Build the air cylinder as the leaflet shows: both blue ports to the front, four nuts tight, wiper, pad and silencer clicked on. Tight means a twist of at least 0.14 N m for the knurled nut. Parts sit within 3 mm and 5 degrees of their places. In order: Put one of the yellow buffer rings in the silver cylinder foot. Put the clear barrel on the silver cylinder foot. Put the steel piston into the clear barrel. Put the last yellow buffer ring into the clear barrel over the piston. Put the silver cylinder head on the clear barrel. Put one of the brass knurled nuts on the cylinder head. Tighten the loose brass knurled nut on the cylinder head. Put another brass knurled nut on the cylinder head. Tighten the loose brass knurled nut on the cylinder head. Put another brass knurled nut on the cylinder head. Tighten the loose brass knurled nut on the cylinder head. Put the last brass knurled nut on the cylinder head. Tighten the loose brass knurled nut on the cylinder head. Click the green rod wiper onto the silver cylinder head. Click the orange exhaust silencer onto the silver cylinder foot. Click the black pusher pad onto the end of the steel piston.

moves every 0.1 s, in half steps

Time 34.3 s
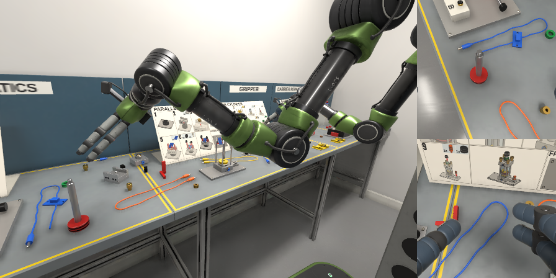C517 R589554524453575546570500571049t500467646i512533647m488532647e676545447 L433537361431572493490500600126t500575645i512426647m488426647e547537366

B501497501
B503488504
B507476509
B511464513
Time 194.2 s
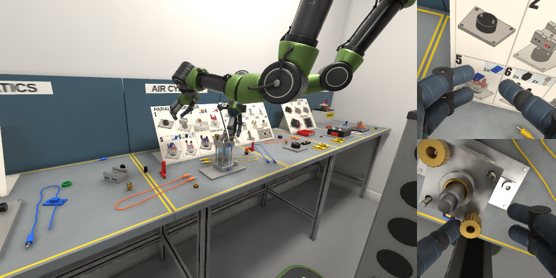C517 R526554448501600500544500590041t500470646i512528647m488528647e615491437 L464537465455575548572500569022t500520645i512480647m488481647e546499375

R506498486
R540498479
R562498498
R564500522t500503500
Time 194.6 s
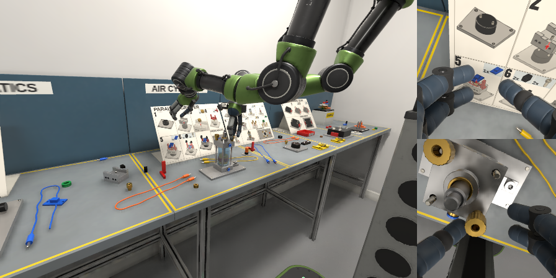C517 R528554446500600500545500589038t500473645i512528647m488528647e619493436 L463537466455575548572500569022t500520645i512480647m488481647e546499375

R539498535t500503500
R506498529
R488500508t500497500
R478500489t500495501
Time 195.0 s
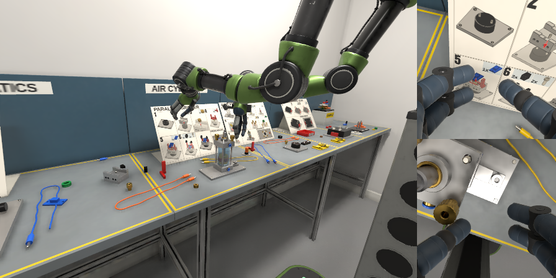C517 R532553450501600499545500590034t500477644i512528647m488528647e621494437 L464536466455575548572500569022t500520645i512480647m488481647e546499375

R473500485t500494501
R465498487t500491502
R459498495t500487503
R452498501t500483504
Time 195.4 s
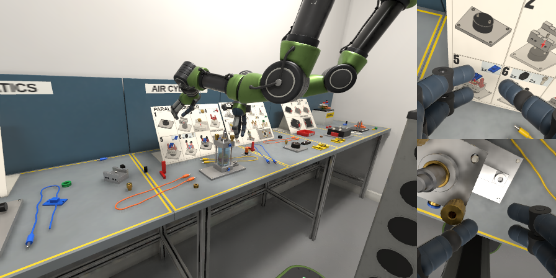C517 R531554449501600499544500590027t500484642i512528647m488528647e619493437 L465536466454575548572500569022t500520645i512480647m488481647e546499375

R447498496t500479504
R445498490t500476504
R464498481t500472505
R488496478t500468505
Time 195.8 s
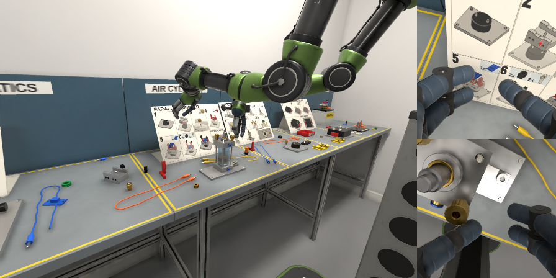C517 R531554448502600499543500590024t500487641i512528647m488528647e617492437 L466536466454575548573501569022t500520645i512480647m488481647e546499375

R507496496t500463505
R519496516t500460505
R515498523t500470501
R507498519t500507500
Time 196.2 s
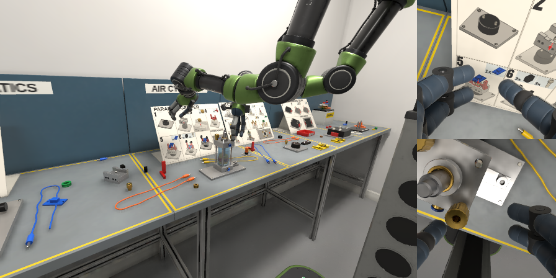C517 R530554449500600500544500590062t500449647i512528647m488528647e621494436 L462537465455575548572500569022t500520645i512480647m488481647e546499375

R499496502t500519499
R492498492t500521499
R482498488t500514499
R473498491t500512499
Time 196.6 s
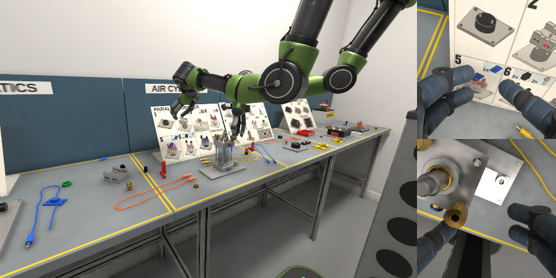C517 R530554449500600500544500590047t500464646i512528647m488528647e619493436 L465536465454575548572500569022t500520645i512480647m488481647e546499375

R468498498t500511498
R469498507t500511498
R472498504
R480498495t500510498
